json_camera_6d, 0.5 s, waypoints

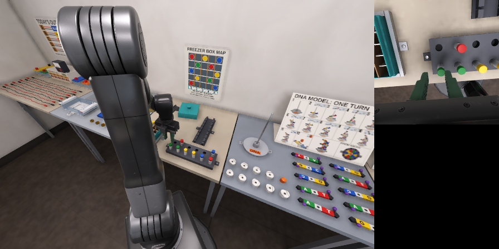R -98 73 736, 0 74 67, 91 28 -30, 31. Base. Camera 1443, 0 -75 -67
{"arm": {"position": [-0.098, 0.073, 0.736], "rotation": [0.413, -0.613, 0.674, 0.911, 0.279, -0.304], "gripper": 0.031}, "base": [0.000, 0.000, 0.000]}

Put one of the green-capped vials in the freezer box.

{"arm": {"position": [-0.092, 0.091, 0.738], "rotation": [0.413, -0.610, 0.676, 0.911, 0.276, -0.307], "gripper": 0.031}, "base": [0.000, 0.000, 0.000]}
